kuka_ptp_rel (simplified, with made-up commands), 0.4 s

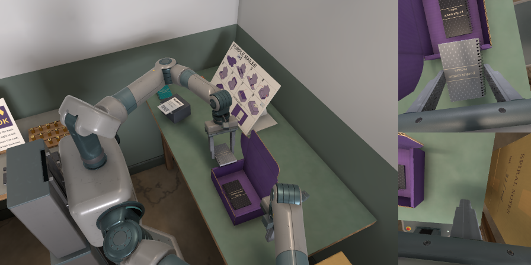R joints 105 61 -95 121 -80 93 -117, 498 -325 145, 0 0 -100, -6 -100 0, 0. L joints 87 36 -81 114 95 -85 -19, 536 92 100, -3 -22 -98, -99 11 0, 79. Torso joints 608. Base. Camera 118 -611 1118, 27 62 -74, 91 -41 -1

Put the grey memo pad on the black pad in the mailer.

R: PTP_REL {A1 0.22, A2 -0.06, A3 -0.18, A4 0.07, A5 0.08, A6 -0.05, A7 0.10}
R: GRIP(0.3)
L: PTP_REL {A1 1.88, A2 -14.21, A3 -1.92, A4 -6.90, A5 -0.12, A6 -2.31, A7 8.22}
L: GRIP(69.5)
